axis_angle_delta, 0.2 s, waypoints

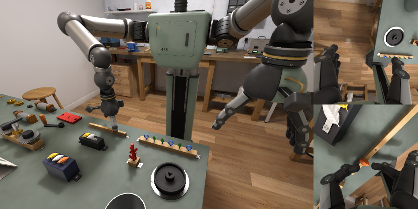R 489 -175 35, 0 0 -100, -71 -71 0, 25, tips 0 -22 129, 23 101 131, 0 20 130, -23 102 129. L 602 315 243, 0 0 -100, 0 -100 0, 126, tips 0 76 145, 23 -74 147, 0 -74 147, -23 -74 147. Base. Camera 912 215 454, -81 -33 -49, -37 93 -2

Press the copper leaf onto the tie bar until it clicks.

right position: 0.0 0.1 -0.6; rotation: -0.02 -0.66 0.75 0.7; gripper: 2.4; thumb: 0.0 0.0 0.0; index: 0.0 0.3 -0.3; middle: 0.0 0.0 -0.1; ring: 0.0 0.0 0.0
left position: 0.0 0.0 0.0
base: 0.0 0.0 0.0
